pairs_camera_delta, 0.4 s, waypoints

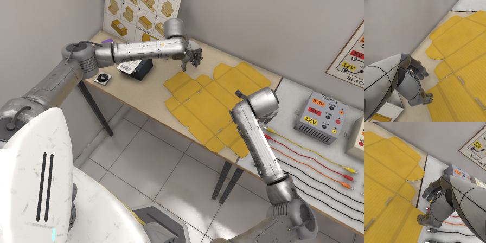R 286 1 981, -14 60 79, 74 -47 48, 47, tips 14 21 134, 25 84 135, 6 84 135, -11 84 131. L 34 -247 1123, -14 60 79, -73 48 -49, 47, tips 14 -21 134, 25 -84 135, 6 -84 135, -11 -84 131. Base. Camera 1751, -2 -48 -88

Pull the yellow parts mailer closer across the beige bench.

R: position x=+0 y=+7 z=+12 rotation rx=+0.1 ry=+0.0 rz=+0.0 grip=+2 thumb thumb_x=+0 thumb_y=-3 thumb_z=+0 index index_x=+0 index_y=+0 index_z=+1 middle middle_x=+0 middle_y=+0 middle_z=+1 ring ring_x=+0 ring_y=+0 ring_z=+0 | L: position x=+0 y=+7 z=+12 rotation rx=+0.1 ry=+0.0 rz=+0.0 grip=+2 thumb thumb_x=+0 thumb_y=+3 thumb_z=+0 index index_x=+0 index_y=+0 index_z=+1 middle middle_x=+0 middle_y=+0 middle_z=+1 ring ring_x=+0 ring_y=+0 ring_z=+0 | base forward=+0 left=+0 turn_left=+0.0
